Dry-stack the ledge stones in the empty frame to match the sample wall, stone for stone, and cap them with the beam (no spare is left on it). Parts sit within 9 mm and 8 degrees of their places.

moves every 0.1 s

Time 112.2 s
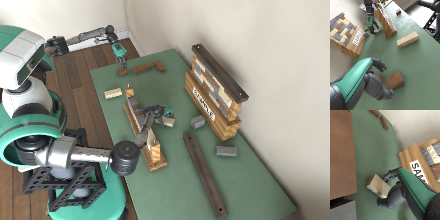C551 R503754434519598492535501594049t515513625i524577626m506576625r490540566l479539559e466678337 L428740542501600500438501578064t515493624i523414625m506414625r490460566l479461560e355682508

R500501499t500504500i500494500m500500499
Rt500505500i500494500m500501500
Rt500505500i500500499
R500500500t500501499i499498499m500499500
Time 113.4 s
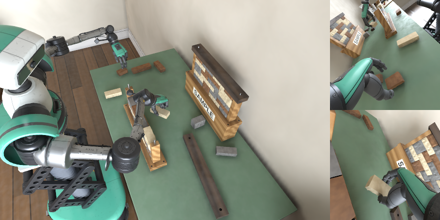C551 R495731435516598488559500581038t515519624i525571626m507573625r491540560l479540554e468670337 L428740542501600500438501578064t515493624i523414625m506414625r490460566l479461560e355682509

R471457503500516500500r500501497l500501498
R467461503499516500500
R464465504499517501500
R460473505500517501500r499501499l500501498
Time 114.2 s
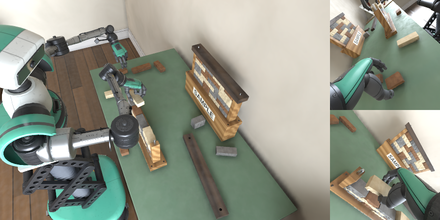C551 R464711440509598482590500545038t514519624i525571626m507573625r490542557l478541551e466663356 L428740542501600500438501578064t515493624i523414625m506414625r490460566l479461560e355682508

R488516505500508500500e494509517
R496510502
R499504500
R500499500500500500500
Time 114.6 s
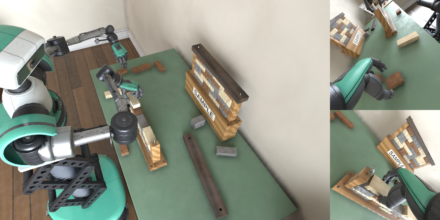C551 R461716441508598482593500538038t516520624i525572626m507573625r490542556l478541551e465666361 L428740542501600500438501578064t515493624i523414625m506414625r490460566l479461560e355682508

hold
R499500500 L500501500t500496500i500502500m500503500
R499504502501500502500 L501508499t500494500i500505500m500505500
R499509504503501503500 L502516498t500494500m500505500
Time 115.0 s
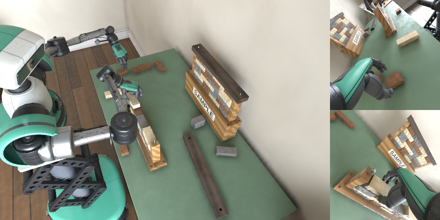C551 R461717442507598482593500538038t516520624i525572626m507573625r490542556l478541551e465667361 L428741542501600500438501578059t515490624i523416625m506416625r490460566l479461560e356682508

R499510504504501503500 L502523497t500495500i500505500m500505500
R499508504503501502500 L501525498501500501500t500495500i500505500m500505500
R499505503i496477493 L501521499i500505500m500505500
R499503502501500500500 L500515500t500496500i500505500m500505500
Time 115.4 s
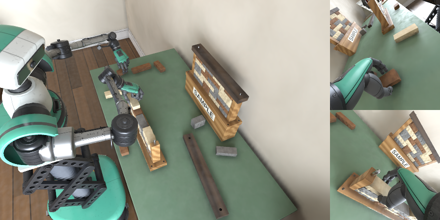C551 R461721444504599486593502536038t516520624i524572626m507573625r490542556l478541551e464669361 L429752542500600500438500578045t515484624i523423626m506424625r490460566l479461560e359686507

R499501501 L500509500t500496500i500505500m500505500
Li500505500m500505500
R499499501 Lt500501500i500501500m500501500
Lt501486498i500506499m500506498r500500498l500500499
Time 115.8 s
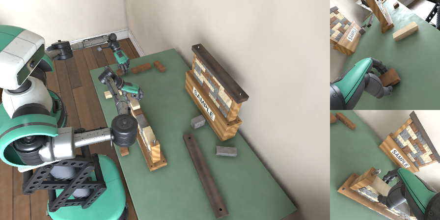C551 R461722444504599486593502536038t515520624i524572626m507573625r490542556l478541551e464670361 L429754542500600500438500578042t515483624i524426626m506426626r490460566l479461560e360687506

L499501500t502471493i499513497m500512496r500500497l500500497
Lt504461487i498518495m500517493l501500497
R499499501t504529492i498483496m499487496 L500498500t503463488r500500497
R499500501t501510498i499494499m500495499 L502488497t504462487i498520495m499519494r500500497l501499498
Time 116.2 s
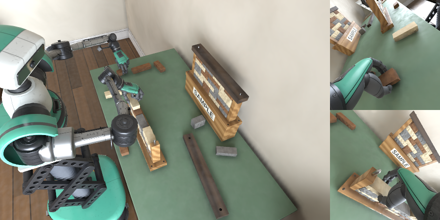C551 R461722444504599486593502536038t515519624i524572626m507573625r490542556l478541551e464670361 L429753541500600500438499578038t515480624i523427625m507427625r490460563l479460556e360687506

Rt500499500i500501500m500501500 L506476492l500500498
Rt500499500i500501500 L510465483500497499500r500500497l500500498
R499497500t501499500i500502500m500502500 L515460473500493499500l500500498
R499490499t501499500i500502500m500502500 L518459467499490500500r500499497l500499498e478484506
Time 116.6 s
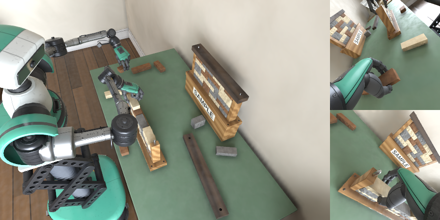C551 R460721444504599486593502537043t515517624i524575626m507575625r490542556l478541551e464670361 L434738533500600501432500574037t515480624i524428625m506428625r490460559l479460554e352683508

R501483498t500495500i500505500m500506500r500499501l500499501 L520461464499488500500e482484505
R507476492t500491499i500510499m500511500r500497503l501497503 L521464462499488500500r500499498l500499498e487486504
R514473485t500491499i500511499m500511500r500499506l500498505 L522466460499488500500
R523476475501498501500t500494500i500507500m500506500r500499505 L522467459500488500500
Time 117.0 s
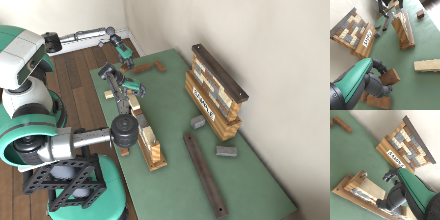C551 R464711440504599487593502537063t515508624i524585625m507586625r490540561l478539555e466666357 L444724517500600501420499560037t515480624i524428625m506428625r490459557l478459552e347677510

R530482466502496501500t500498500l500500502e509490455 L521468458500487499500r500499499l500499499
R534487462502495501500r500500502l500501503e507491448 L521470457499487499500
R535489462502495501500t500501500r500500502e502494450 L521471456499488500500
R536491463501495501500r500500502e499497449 L520473455499488500500r500498499
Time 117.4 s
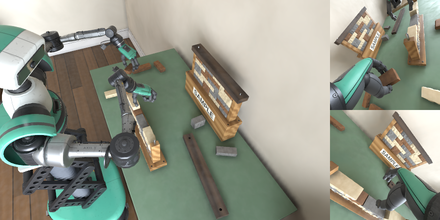C551 R479705424503599490590502544065t515507624i524587626m507587625r490540564l478540558e469663336 L453711498500600501411500545037t515480624i524428625m506428625r490458556l478458551e349676510

R536492463501495500500r500500502l501500501e495497452 L519474455500487500500
R536493463502495500500r500500502e492498455 L518477453500487500500
R536493463502496501500l501500501 L518477452499487499500
R536494463502496501500l500499501 L516481450499488500500
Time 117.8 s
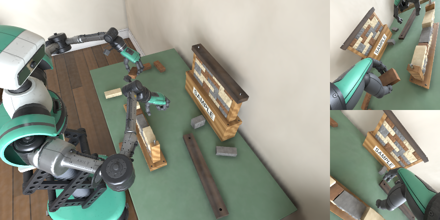C551 R495702409502600493587502550064t515507624i524587626m507587625r490540566l479540559e466662316 L461702478500600500404500527037t515480624i524428625m506428625r490457556l478458551e359678510

R537493463502495501500 L516482450500488500500
R537494462502495501500 L515485449500487500500
R535495462502495500500 L514487448499487500500
R533496461502495500500e486496475 L513489447500487500500
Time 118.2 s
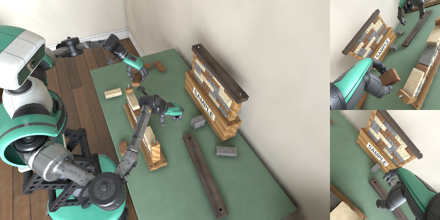C551 R510700392501600496582501557064t515507624i524587626m507587625r490540566l478539560e460662302 L467696456500600500400500508037t515480624i524428625m506428625r490457556l478458551e376681505

R532497458501496501500 L512492446500488500500
R528498456501496501500 L512495446500488500500
R523500454502495501500 L512497446500487500500
R518501452502496501500 L511499446500487500500e543496465
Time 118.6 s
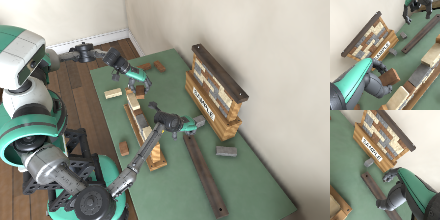C551 R522700373500600499578501562064t515507624i524587626m507587625r490540566l478539560e453661293 L473694433500600500401500490037t515480624i524428625m506428625r490457556l478458551e396681493

R513501452501497500500 L511502446499488500500e539495461
R510500461500498500500 L511504446499488499500e536496457
R510499473 L511505446500487499500e534490456
R507499486 L513508447500487500500e531478458
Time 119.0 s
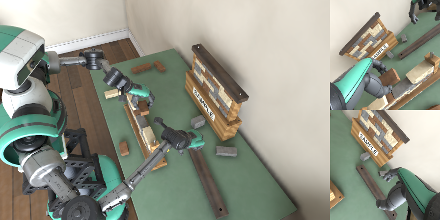C551 R526700358499600499577501564064t515507624i524587626m507587625r490540566l478539560e447660286 L478696409500600500404500471037t515480624i524428625m506428625r490457556l478458551e413679475

L514510448500488500500e527469459
L514516451500492500500e521474460
L513521456499496500500e515481464
L509524469e509487475
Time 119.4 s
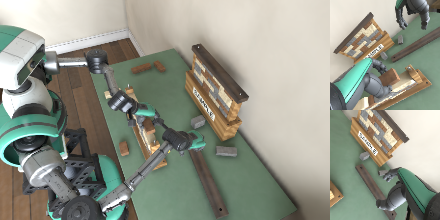C551 R526700358499600499577501564064t515507624i524587626m507587625r490540566l478539560e447660286 L484704389499600500408500461037t515480624i524428625m506428625r490457556l478458551e422668457

L505523484e504492488
L502514495e501497497
L500504500
hold
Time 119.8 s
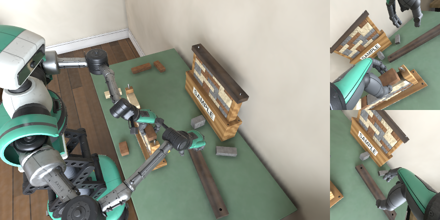C551 R526700358499600499577501564064t515507624i524587626m507587625r490540566l478539560e447660286 L485709387500600500408500461037t515480624i524428625m506428625r490457556l478458551e423666454

L499499500
L500500499
L501504498
L501508496500500499500
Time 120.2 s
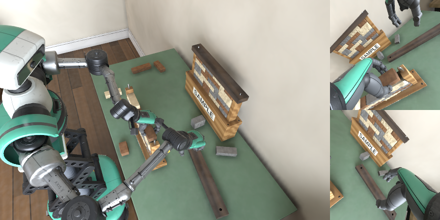C551 R526700358499600499577501564064t515507624i524587626m507587625r490540566l478539560e447660286 L485711386500600500408500461037t515480624i524428625m506428625r490457556l478458551e423666454

L501509495
L502508495
L501506497
L500503498
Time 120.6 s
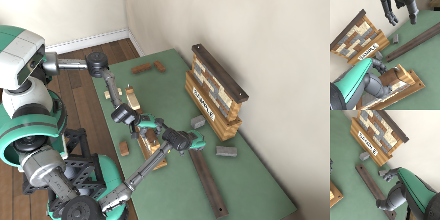C551 R526700358499600499577501564064t515507624i524587626m507587625r490540566l478539560e447660286 L486714384500600500408500461037t515480624i524428625m506428625r490457556l478458551e424668452

L500501499
hold
L500499500
hold
Lt503470491i498515496m500514495
L500499500t501490498i499505499m500505499
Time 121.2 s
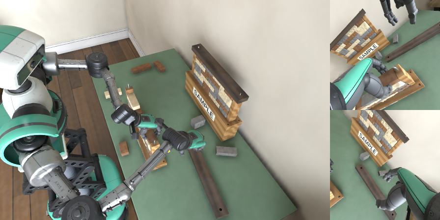C551 R526700358499600499577501564064t515507624i524587626m507587625r490540566l478539560e447660286 L486715384501600500408500461038t515481624i523428625m506427625r490457556l478458551e424668452

Lt500501500i500499500m500499500
Lt500501500i500499500
L500498500t500501500i500498500m500498500
L500491500t500501500i500498500m500498500
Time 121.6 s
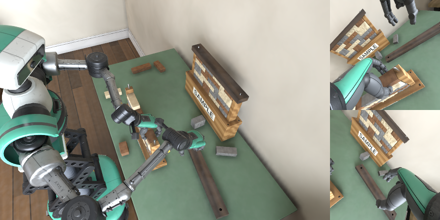C551 R526700358499600499577501564064t515507624i524587626m507587625r490540566l478539560e447660286 L486714384501600500408500461043t515483624i523425626m506425626r490457556l478458551e424668452

L499484502t500505500i500495500m500495500r500501501l500501501
L498478510t500509500i500490500m500490500r500501502l501503503e500479511
L497476522t500509500i500490500m500490500r500502506l501503504e497475523
L496481537500496500500r500501504l501501505e493484532
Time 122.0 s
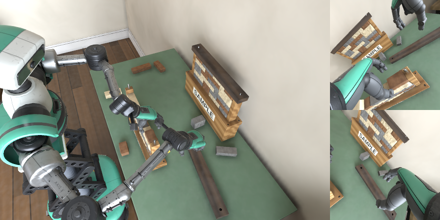C551 R526700358499600499577501564064t515507624i524587626m507587625r490540566l478539560e447660286 L485705390501600500408501461062t515492624i523415626m506415626r490459560l479461554e423661456

L494490549500492500500t500502500r500501507l500500503e489495537
L493496554500489501500l501501503e486500538
R498499502 L493499554500486501500r500501503e485501534
R490499510 L493503553500485501500r500500502l500500502e484502532
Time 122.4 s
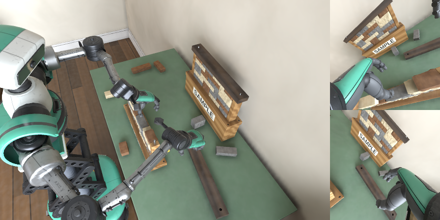C551 R526700359499600499577501564064t515507624i524587626m507587625r490540566l478539560e447660286 L482703410501600499415500447064t515493624i523414626m506414626r491460565l479462558e418660472

R482496520 L494504553501484500500
R476490533498503499500 L493505554501484500500
R473485543496505499500 L493505554500485500500l500500501
R469484546495506499500 L492506555500485501500e480502525
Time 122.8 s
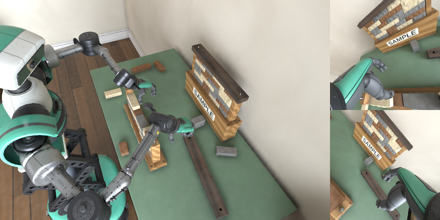C551 R515695374500600495580502560064t515507624i524587626m507587625r490540566l478539560e450660289 L479706436501600499431500427064t515493624i523414626m506414626r490459566l478461559e409662485

R466485543494506499500 L492507554500484501500e480500523
R462488539494505498500e518492524 L493507553500484500500e479501522
R458492536495505499500e517492526 L492508552501485500500e479503520
R454497532495506499500e516494527 L492508553501485501500e479503518
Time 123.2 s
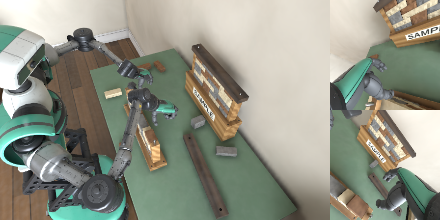C551 R498691390502599487585505553064t515507624i524587626m507587625r490540566l478539560e458657299 L476709459501600500450500413064t515493624i523414626m506414626r490459566l478461560e400663495

R452504528495506499500 L492509553500484501500e480503516
R451513521494505500500 L492510553500484500500e481503514
R451521515494505500500 L491511552501485500500e481503513
R454527507495505500500 L492510552501485500500
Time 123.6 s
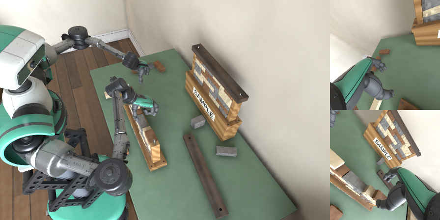C551 R477697398503598478589507545064t515507624i524587626m507587625r490540566l478539560e464657311 L472713483501600500472500404064t515493624i523414626m506414626r490459566l478461560e391664501

R456533501495505500500 L492511552500484500500
R459537496494505501500 L492512552500484500500
R463540493494505501500e504516518 L491513552501485500500
R466543490495505501500e502515516 L491513551501485500500
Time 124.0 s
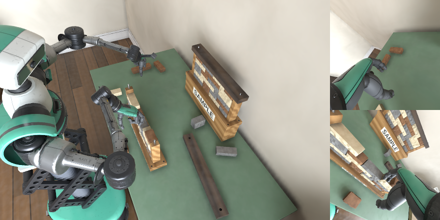C551 R462712396501596471592510538064t515507624i524587626m507587625r490540566l478539560e466663319 L469718502501600500492500400064t515493624i523414626m506414626r490459566l478461560e385666504

R468544489495505500500e503509517 L492513551500485500500
R472546489495505500500e504504520 L492514551500484500500
R477545490495505501500e503506521 L491515551501484500500
R485540493496504501500e501512515 L492516551501485500500
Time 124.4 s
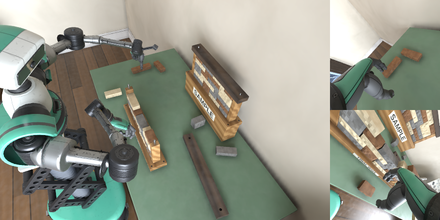C551 R449733391498593464595513530064t515507624i524587626m507587625r490540566l478539560e468667327 L464725527500600500518499402064t515493624i523414626m506414626r490459566l478461560e383668505

R491530496 L492517550501485500500
R496516498 L493520548501485500500
L493524543501485500500
L495525531501487499500
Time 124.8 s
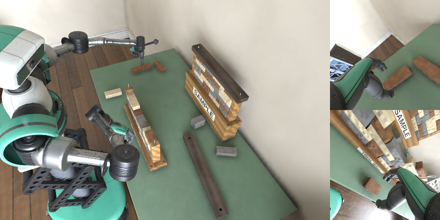C551 R448740390498593463595513529064t515507624i524587626m507587625r490540566l478539560e467671329 L462733545500600500537500407064t515493624i523414626m506414626r490459566l478461560e389671501

L498523518501491499500
R500500500 L500513508500495500500
L500504502
L500499499501500500500
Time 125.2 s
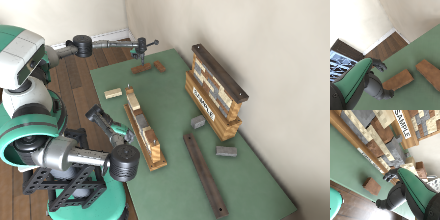C551 R448740390498593463595513529064t515507624i524587626m507587625r490540566l478539560e467671329 L461740550500600499546499411064t515493624i523414626m506414626r490459566l478461560e394674497

hold
hold
R501508500t500504500i500498499m499497500 L500500500
R501517500t500507500i500496499m499495500
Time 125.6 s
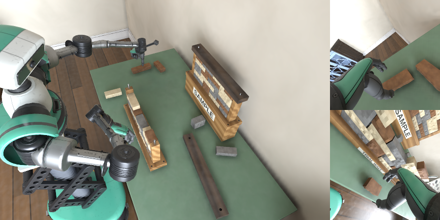C551 R448742390498593463595514529061t515509624i524585625m506585625r490540566l478539560e467671329 L461740550500600500545500411064t515493624i523414626m506414626r490459566l478461560e393674497

R501523499499500500500i500495500m500495500
R501525500t500505500i500494500m500495500
R500521500t500504500i500495500m500495500e499508505
R499515500t500504500i500495500m500495500e499505505
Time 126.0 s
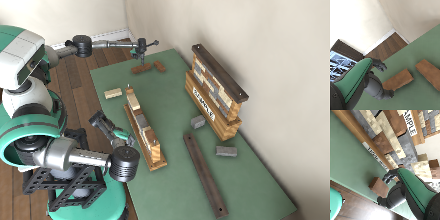C551 R449752390498592462595514529048t515516624i524578625m506578625r490540566l478539560e466676331 L461740550500600500545500411064t515493624i523414626m506414626r490459566l478461560e393674498

R500509500i500495500m500495500
Rt500503500i500499500m500495500
Rt500503500i500501500m500495500
R499500500t500505500i500497500m500498500
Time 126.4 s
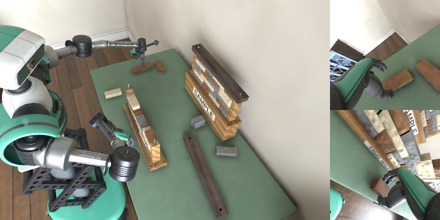C551 R449753390498593462595514529043t515518624i524577625m506574625r490540566l478539560e466676331 L461740550500600500545500411064t515493624i523414626m506414626r490459566l478461560e393674498

Rt501519496i499490498m500492497r500501498l501501498
R500500500t503532491i498483497m500485495r500500497
R500498500t503536488i498482496m499483494r500500497l501500497
R501487501t503537488i498481496m499481494r500500497l500500498
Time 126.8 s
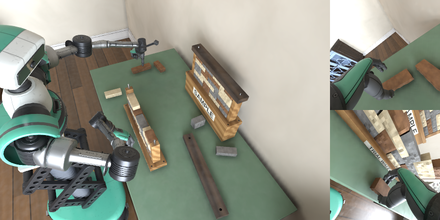C551 R448753390498593462595514529038t515520624i523574625m506573625r490540563l479539557e466676331 L461740550500600500545500411064t515493624i523414626m506414626r490459566l478461560e393674498

R501473504t503537487i498480495r500500497l500500498
R500461512r500500497l500500498
R501454522500499500500r500500497l501501498e506474519
R502456532500498500500e507459532
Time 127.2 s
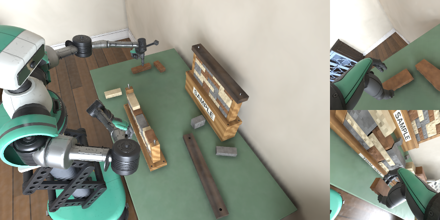C551 R449736397499593463595513530038t515520624i523574625m506573625r490540559l479540554e468670334 L461740550500600500545500411064t515493624i523414626m506414626r490459566l478461560e393674498

R504460539499498500500m500481493r500501497l500501498e503451541
R507461541499498500500e498457538
R509461541500498500500e496470528
R511462540500498500500r499501499l500501498e494480526
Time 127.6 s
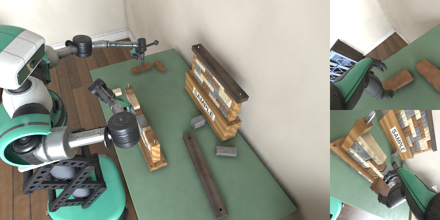C551 R452719415499592462594514532038t515520624i523574625m506573625r490541557l479541552e468652350 L461740550500600500545500411064t515493624i523414626m506414626r490459566l478461560e393674498

R512463541500498500500e492476526
R513467542500498500500e489473528
R513470545500498500500r500501499e488480528
R512480547500497500500e487493532
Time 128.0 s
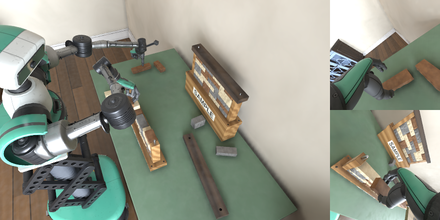C551 R457706433500592461592515535038t515520624i523574625m506573625r490542556l478542551e463643362 L461740550500600500545500411064t515493624i523414626m506414626r490459566l478461560e393674498

R511490546e486499532
R507505533501498500500e490508525
R504514518e495510514
R502513506
